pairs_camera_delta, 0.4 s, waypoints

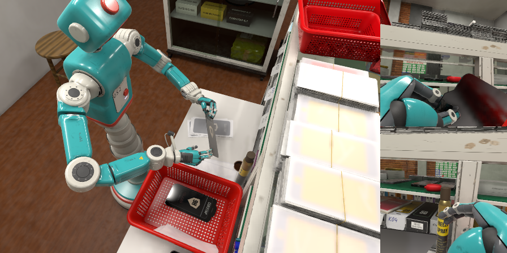R 42 77 778, 58 -19 79, 81 23 -54, 47, tips 10 3 82, 16 60 83, 4 60 82, -7 27 44, -14 26 40. L 76 -40 882, 11 93 -35, -84 28 47, 0, tips 10 -25 82, 14 -32 82, 2 -32 82, -9 -30 81, -17 -30 72. Camera 876, 0 -58 -82

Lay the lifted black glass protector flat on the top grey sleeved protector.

R: position x=-13 y=+9 z=-14 rotation rx=+0.1 ry=+0.7 rz=+1.9 thumb thumb_x=+0 thumb_y=-1 thumb_z=+0 middle middle_x=+0 middle_y=+0 middle_z=+0 ring ring_x=+0 ring_y=+0 ring_z=-1 little little_x=+0 little_y=+0 little_z=+0 | L: position x=+0 y=+0 z=+0 thumb thumb_x=+0 thumb_y=-15 thumb_z=-6 index index_x=-1 index_y=+6 index_z=-2 middle middle_x=+0 middle_y=+1 middle_z=+0 ring ring_x=+1 ring_y=+3 ring_z=-1 little little_x=+0 little_y=+0 little_z=+0
